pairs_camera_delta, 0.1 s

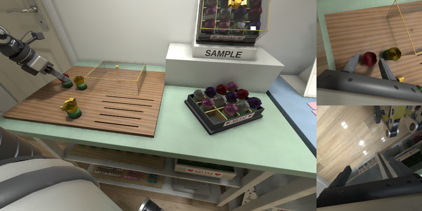R 401 266 78, 0 74 68, -85 -36 39, 110. L -410 -121 545, 29 36 89, 81 39 -43, 57. Base. Head 32 42. Camera 343, 0 -74 -68

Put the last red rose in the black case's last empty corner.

L: position x=+0 y=+1 z=+0 rotation rx=+0.0 ry=-0.1 rz=+0.0 grip=-40
